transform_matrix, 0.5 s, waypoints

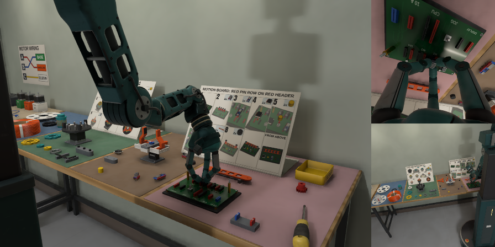R 451 7 38, 0 4 -100, 7 100 4, 9, tips 0 -12 151, 13 8 152, -10 6 151. Base. Camera -202 -520 414, 72 66 -24, 67 -74 -2
matrix: -0.998 0.067 -0.003 0.451 0.067 0.997 0.040 0.007 0.006 0.040 -0.999 0.038; gripper: 0.009; thumb: 0.000 -0.012 0.151; index: 0.013 0.008 0.152; middle: -0.010 0.006 0.151
base: 0.000 0.000 0.000

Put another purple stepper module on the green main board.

matrix: -0.998 0.068 -0.011 0.450 0.067 0.997 0.038 0.006 0.013 0.038 -0.999 0.036; gripper: 0.000; thumb: 0.000 -0.005 0.148; index: 0.002 0.002 0.147; middle: 0.000 0.000 0.147
